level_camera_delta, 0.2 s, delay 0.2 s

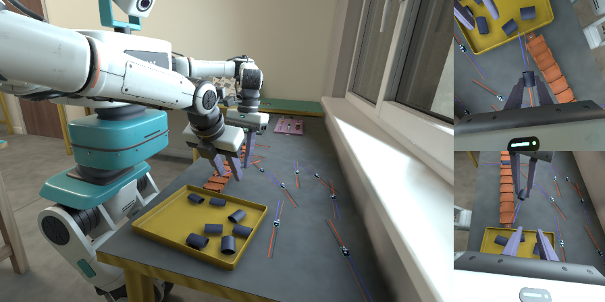R 16 271 581, 28 82 51, 87 1 -49, 39. L 59 305 738, -5 100 -7, -77 0 63, 30. Base. Camera 378, 1 34 94, 100 -3 0

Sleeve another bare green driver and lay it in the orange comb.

R515522457452515530500 L514500627503550498497 B500500500
